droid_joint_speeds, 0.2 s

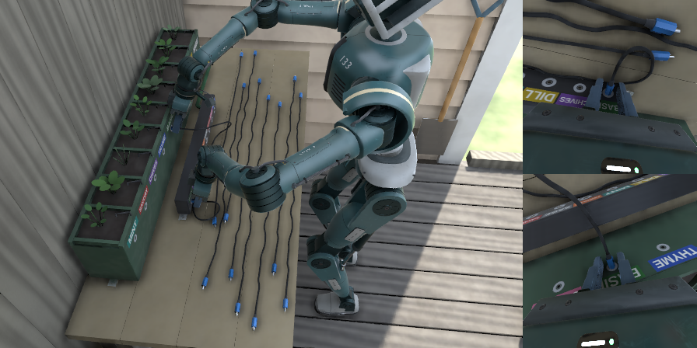R joints 90 7 -107 61 -88 56 -124, 615 12 953, 29 21 -93, -1 98 22, 26. L joints 85 42 -115 96 -115 54 -115, 516 219 853, 29 1 -96, -1 100 1, 26. Torso joints 448. Base. Camera 214 1028 1961, 8 -64 -76, -99 -12 -1

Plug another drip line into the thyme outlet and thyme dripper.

[0.03, 0.03, 0.01, 0.05, 0.00, 0.02, 0.02, 0.76, 0.03, 0.02, 0.01, 0.04, 0.01, 0.03, 0.00, 0.77, 0.000, 0.000, 0.000, 0.00]
